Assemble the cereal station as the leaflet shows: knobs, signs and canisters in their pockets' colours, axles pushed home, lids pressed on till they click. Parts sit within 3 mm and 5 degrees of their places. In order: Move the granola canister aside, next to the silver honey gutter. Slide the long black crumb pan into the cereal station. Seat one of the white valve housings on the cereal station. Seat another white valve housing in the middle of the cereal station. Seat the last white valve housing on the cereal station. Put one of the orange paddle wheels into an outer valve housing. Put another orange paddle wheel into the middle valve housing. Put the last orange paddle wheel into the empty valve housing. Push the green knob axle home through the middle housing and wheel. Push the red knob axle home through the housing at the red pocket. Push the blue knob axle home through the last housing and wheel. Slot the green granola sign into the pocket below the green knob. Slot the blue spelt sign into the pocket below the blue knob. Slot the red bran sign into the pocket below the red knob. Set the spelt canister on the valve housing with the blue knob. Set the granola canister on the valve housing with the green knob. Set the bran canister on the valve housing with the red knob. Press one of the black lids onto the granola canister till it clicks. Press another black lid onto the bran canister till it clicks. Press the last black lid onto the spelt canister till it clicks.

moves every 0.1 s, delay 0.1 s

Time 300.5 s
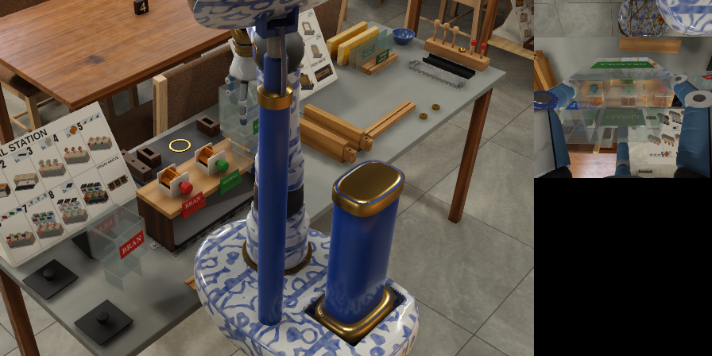C538 R487737617502600500404501471107t500436647i556531647m451528647e507657542

R459497523
R464498527
R470499528501500501500
R477500525
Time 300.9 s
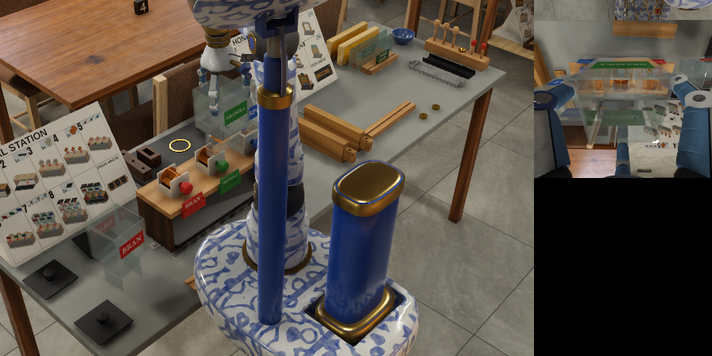C538 R471736626502600499404501471107t500436647i555531647m451528647e505659556

R483501520
R490505512t501527499m522483496
R496509506
R499507502
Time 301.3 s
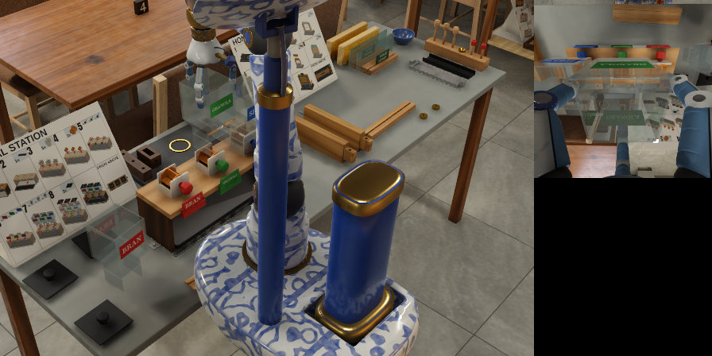C538 R464737633501600499404501471107t500436647i555531647m451528647e503661564

R500502500
hold
hold
hold
hold
